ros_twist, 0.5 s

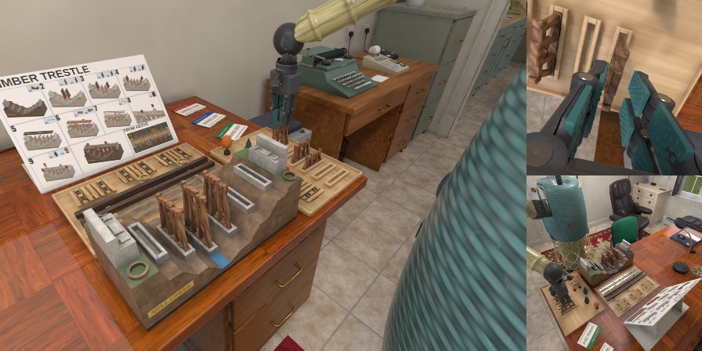R 778 -247 125, 0 0 -100, 98 18 0, 24. Base. Camera 111 330 525, 64 -50 -58, -59 -81 4

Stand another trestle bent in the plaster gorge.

twist: {linear: {x: 0.000, y: 0.001, z: -0.060}, angular: {x: 0.00, y: 0.02, z: -0.02}}
gripper: {position: 0.024}
cmd_vel: {linear: {x: 0.000, y: 0.000}, angular: {z: 0.000}}
